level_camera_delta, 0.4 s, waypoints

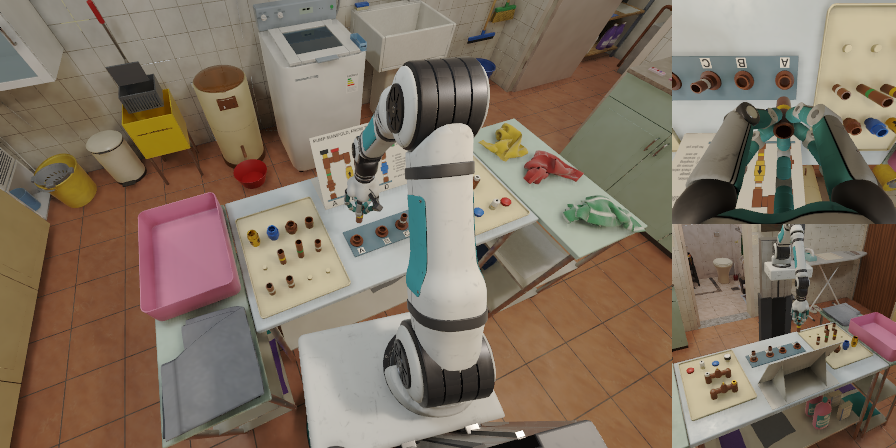R 83 764 593, 0 100 0, -85 0 53, 19, tips 0 -17 147, 16 -5 147, 10 14 147, -11 14 147, -17 -6 146. Base. Camera 978, 0 82 57, 100 0 0

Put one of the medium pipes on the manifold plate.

R580530530500500499486t500516491i478506486m487481486r513482487l519507488 B500500500
